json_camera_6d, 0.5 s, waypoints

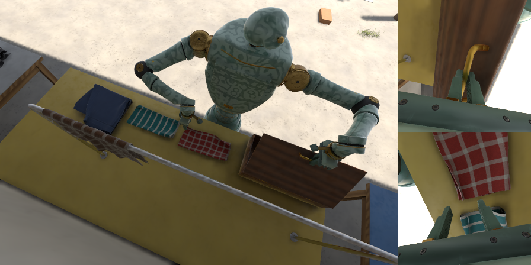R -70 -52 1088, -5 40 91, -39 83 -39, 50. L 521 132 826, -8 44 90, 37 -82 44, 10. Base. Camera 1073, 6 -40 -92
{"right": {"position": [-0.070, -0.052, 1.088], "rotation": [0.919, 0.378, -0.111, -0.390, 0.834, -0.390], "gripper": 0.050}, "left": {"position": [0.521, 0.132, 0.826], "rotation": [-0.925, -0.368, 0.092, 0.370, -0.821, 0.435], "gripper": 0.010}, "base": [0.000, 0.000, 0.000]}

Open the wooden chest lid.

{"right": {"position": [-0.070, -0.052, 1.088], "rotation": [0.919, 0.379, -0.111, -0.391, 0.834, -0.390], "gripper": 0.050}, "left": {"position": [0.501, 0.168, 0.787], "rotation": [-0.929, -0.360, 0.089, 0.360, -0.821, 0.443], "gripper": 0.000}, "base": [0.000, 0.000, 0.000]}
